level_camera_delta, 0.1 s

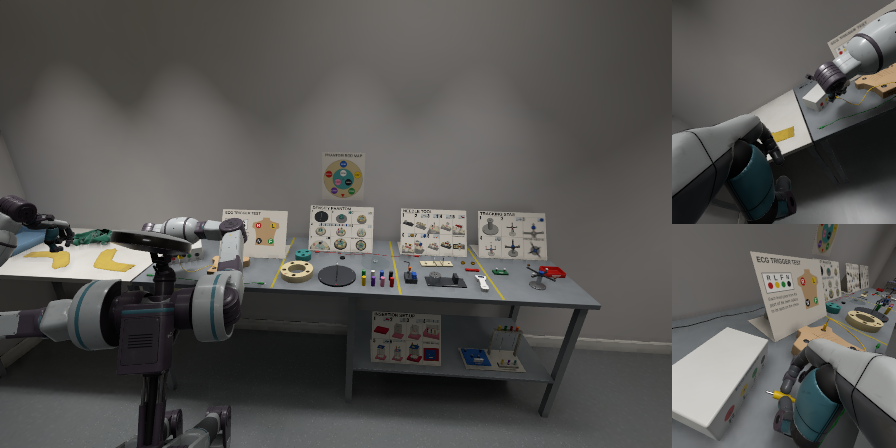R -886 862 1595, -22 93 30, 90 8 43, 0, tips 25 44 133, 29 68 136, 9 56 79. L -1144 614 1199, 0 100 0, 12 0 -99, 9, tips 24 -37 133, 26 -79 135, 8 -54 93. Base. Camera 949, 0 38 93, 100 -1 0

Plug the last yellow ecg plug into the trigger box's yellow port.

R503532506499510500500t502514493i501486491m500500501 L500500500500500500501t500501500i500500500m500500500 B500500500
